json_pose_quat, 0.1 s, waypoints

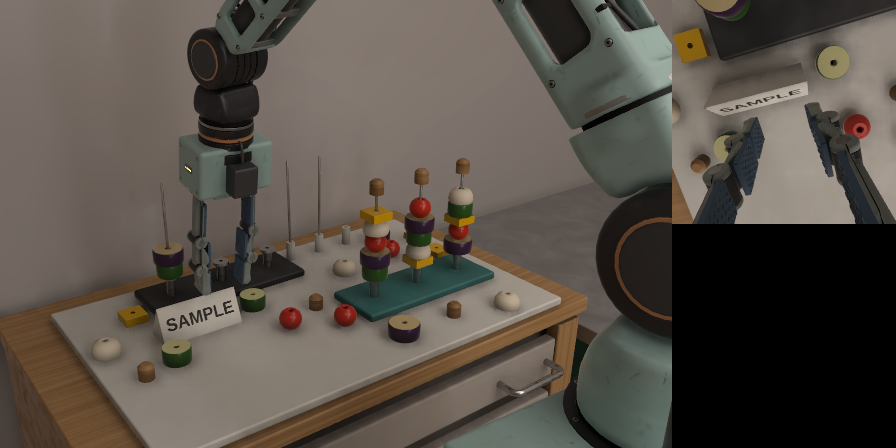R 565 132 103, 14 2 -99, 6 -100 -1, 43. Base. Camera -242 476 517, 78 -50 -37, -54 -84 0
{"arm": {"position": [0.565, 0.132, 0.103], "rotation": [0.006, -0.997, -0.030, -0.070], "gripper": 0.043}, "base": [0.000, 0.000, 0.000]}

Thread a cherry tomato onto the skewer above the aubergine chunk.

{"arm": {"position": [0.536, 0.077, 0.078], "rotation": [0.004, -0.997, -0.031, -0.074]}, "base": [0.001, 0.001, 0.000]}
